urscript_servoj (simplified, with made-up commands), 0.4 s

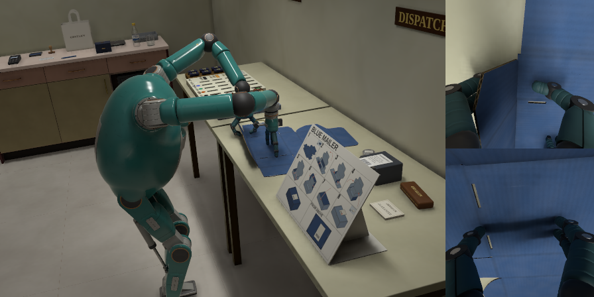R joints 106 40 -90 81 97 -75 -26, 537 -62 18, 1 1 -100, 3 100 1, 116, tips 0 -67 145, 12 65 147, -12 65 147. L joints 126 55 -125 109 106 -48 -115, 452 159 4, 0 -1 -100, 100 -2 0, 41, tips 0 27 130, 12 -31 131, -12 -31 131. Torso joints 445. Base. Camera 137 -1888 879, 9 91 -41, 99 -13 -9
right: servoj([1.8519, 0.7031, -1.5712, 1.4204, 1.6929, -1.3017, -0.4565])
right: rq_move(21)
right: set_thumb([0.000, -0.067, 0.145])
right: set_index([0.012, 0.065, 0.147])
right: set_middle([-0.012, 0.065, 0.147])
left: servoj([2.2052, 0.9521, -2.1833, 1.9089, 1.8523, -0.8414, -2.0114])
left: rq_move(172)
left: set_thumb([0.000, 0.027, 0.130])
left: set_index([0.012, -0.031, 0.131])
left: set_middle([-0.012, -0.031, 0.131])
set_torso([0.445])
set_base([0.000, 0.000, 0.0000])

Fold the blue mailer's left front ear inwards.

right: servoj([1.8541, 0.6978, -1.5768, 1.4182, 1.6869, -1.3035, -0.4498])
right: rq_move(25)
right: set_thumb([0.000, -0.065, 0.146])
right: set_index([0.012, 0.066, 0.147])
left: servoj([2.2062, 0.9929, -2.1941, 1.9072, 1.8613, -0.8527, -2.0607])
left: rq_move(159)
left: set_thumb([0.000, 0.034, 0.130])
left: set_index([0.012, -0.031, 0.130])
left: set_middle([-0.012, -0.031, 0.130])
set_torso([0.444])
set_base([0.000, 0.000, 0.0002])
